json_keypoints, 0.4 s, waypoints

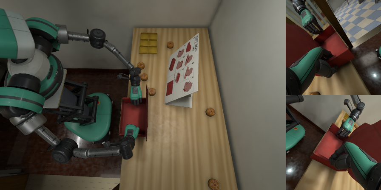R 520 -291 858, 1 0 -100, 8 100 0, 0, tips 14 39 125, 21 47 125, 4 48 124, -13 47 122, -28 49 109. L 534 -59 804, -1 -10 -100, 3 99 -10, 14, tips 15 -34 123, 21 -62 125, 5 -63 124, -12 -63 121, -28 -61 109. Base. Camera 622 -431 1758, -3 40 -92, 100 -1 -3
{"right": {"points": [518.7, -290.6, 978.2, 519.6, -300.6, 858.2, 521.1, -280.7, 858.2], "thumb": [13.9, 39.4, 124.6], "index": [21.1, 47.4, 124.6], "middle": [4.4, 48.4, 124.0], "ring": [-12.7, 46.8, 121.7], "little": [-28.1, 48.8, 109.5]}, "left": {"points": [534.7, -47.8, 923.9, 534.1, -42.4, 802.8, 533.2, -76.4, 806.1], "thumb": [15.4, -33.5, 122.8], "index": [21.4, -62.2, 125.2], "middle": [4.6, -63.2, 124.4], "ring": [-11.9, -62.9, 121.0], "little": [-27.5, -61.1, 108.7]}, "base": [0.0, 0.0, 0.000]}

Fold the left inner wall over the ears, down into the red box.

{"right": {"points": [519.4, -291.1, 971.8, 519.2, -301.3, 851.9, 520.8, -281.4, 851.8], "thumb": [15.7, 47.7, 122.1], "index": [20.4, 44.7, 123.1], "middle": [4.5, 48.1, 124.3], "ring": [-12.6, 46.4, 121.5], "little": [-28.0, 48.7, 109.5]}, "left": {"points": [535.7, -43.5, 920.7, 534.8, -47.9, 800.4, 534.3, -67.8, 802.8], "thumb": [17.8, -60.2, 112.0], "index": [20.3, -44.8, 119.1], "middle": [4.5, -54.0, 121.1], "ring": [-12.1, -57.2, 119.6], "little": [-27.5, -60.2, 108.5]}, "base": [0.1, -0.1, 0.000]}
